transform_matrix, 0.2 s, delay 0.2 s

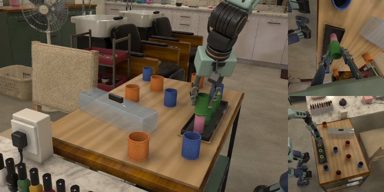R 402 100 128, 22 -39 -90, 87 49 0, 39. Base. Camera 231 885 443, 40 -84 -37, -90 -44 4
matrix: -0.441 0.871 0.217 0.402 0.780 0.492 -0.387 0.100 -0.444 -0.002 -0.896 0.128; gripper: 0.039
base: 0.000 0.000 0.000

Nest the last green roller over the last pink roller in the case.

matrix: -0.441 0.871 0.216 0.402 0.780 0.491 -0.387 0.100 -0.443 -0.002 -0.896 0.113; gripper: 0.030
